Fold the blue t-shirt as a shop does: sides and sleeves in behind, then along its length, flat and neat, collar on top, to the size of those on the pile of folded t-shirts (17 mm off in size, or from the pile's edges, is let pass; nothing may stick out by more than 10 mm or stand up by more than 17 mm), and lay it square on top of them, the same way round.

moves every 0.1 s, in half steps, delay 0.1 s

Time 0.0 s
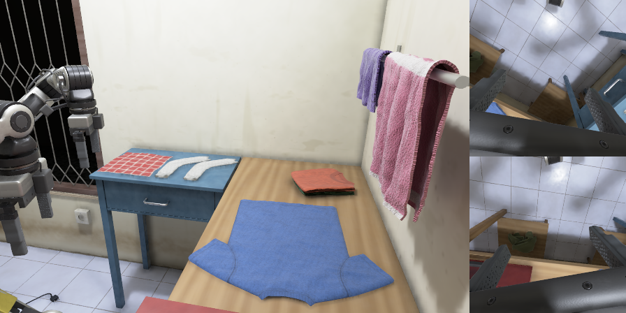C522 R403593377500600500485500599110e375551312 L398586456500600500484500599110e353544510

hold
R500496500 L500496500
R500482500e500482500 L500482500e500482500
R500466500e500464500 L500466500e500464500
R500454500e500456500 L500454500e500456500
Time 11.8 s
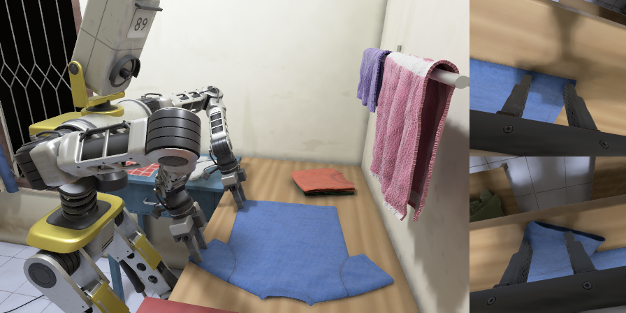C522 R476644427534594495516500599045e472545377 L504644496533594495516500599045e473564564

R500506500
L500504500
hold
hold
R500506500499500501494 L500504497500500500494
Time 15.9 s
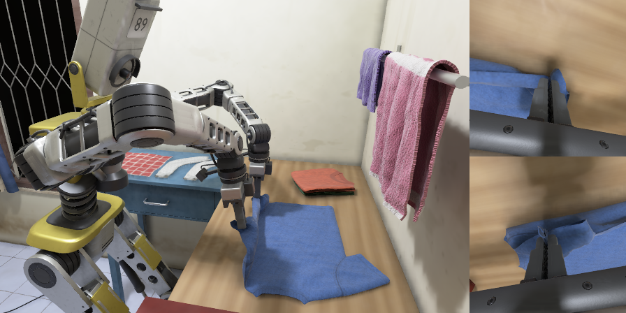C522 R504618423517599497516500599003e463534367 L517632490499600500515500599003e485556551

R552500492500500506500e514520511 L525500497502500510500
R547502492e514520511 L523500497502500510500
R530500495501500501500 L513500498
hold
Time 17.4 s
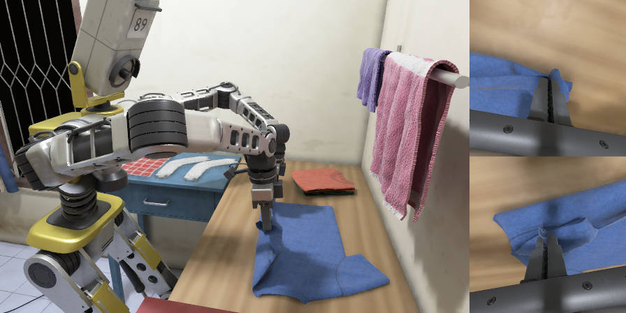C522 R519618420511599498517500599003e468541371 L524632488487599502515500599003e490557543

R545518493501500504500 L521506498503500511500
R542522494499500504500 L520508497503500511500
R539524494499500504500 L518510495502500510500
R537526494501500504500 L517512497502500510500
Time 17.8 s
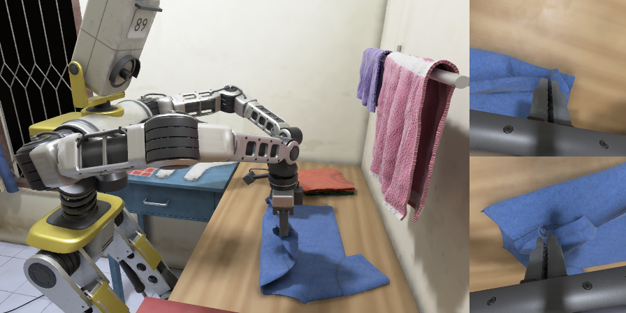C522 R529622419507600498517501599003e472548376 L529633488479598504516500599003e494560536

R534530494501500504500 L516512498502500510500
R531532494500500506500 L514514500502500510500
R527534495500500506500 L513514498503500511500
R523532497501500504500 L510514498503500511500
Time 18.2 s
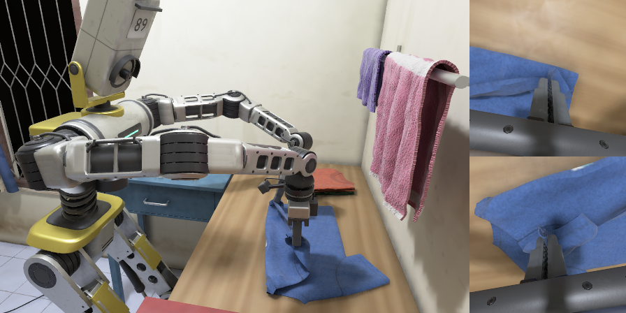C522 R537628418502600499516501599003e475556382 L533636487471596504516500599003e496563530

R513520498
hold
L500500500
hold
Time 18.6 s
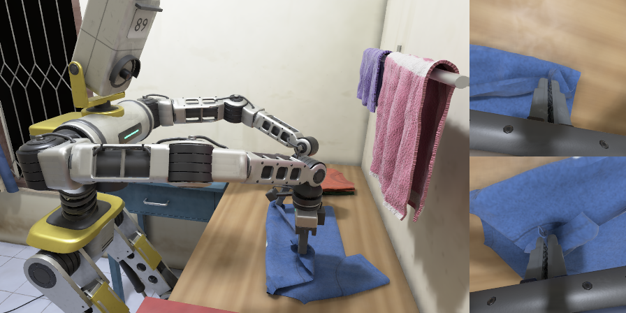C522 R540633417500600500516500599003e477561386 L534638487466594506516500599003e497565526

hold
R472470503 L486488503499500496500
R442440508 L472476506497500489500
R431432511e476430450 L466472506497498486500
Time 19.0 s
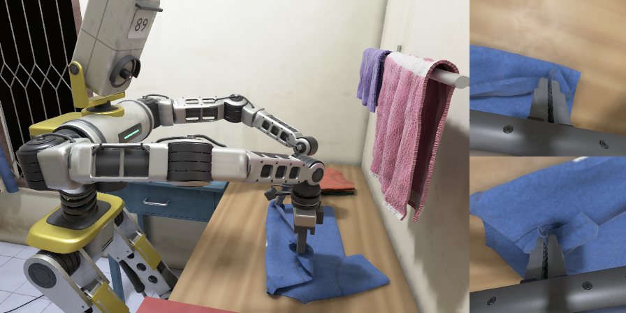C522 R538631418501600500516500599003e476558384 L533637487468594506516500599003e497564528

R430444513e475436462 L465478505498498487500
R429458510500500503500 L465484505498500487500
R427466510 L465486505498500487500
R428476511 L468490505497500489500e478480537
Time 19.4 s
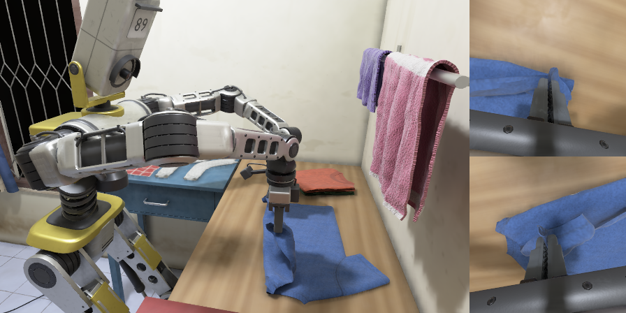C522 R522618420501600500516500599003e470544374 L525632488478598504516500599003e492559539

R430488513 L468496505497500489500
R427504513 L465502505497500489500
R424518510 L465506505498500490500
R421534510e488490486 L466512506500500492500
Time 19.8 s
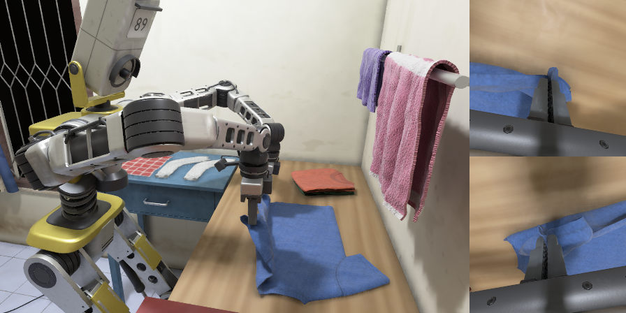C522 R506616423501600500516500599003e465538368 L518631489487599501516501599003e488556547

R421544513e496494496 L465518505500500492500
R422550514e501502501 L465520505498500493500
R424552513e506506506 L465520505497500492500
R432544510e506506508 L466518506497500492500
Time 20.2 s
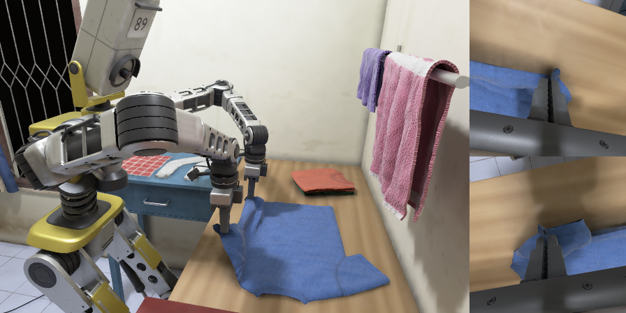C522 R489625425501600499516500599003e464537366 L510634490494600501516500599003e484557552

R441534510 L468514505498500493500
R449524509 L469508506500500494500
R455516507 L469506506
R458512506 L470506505
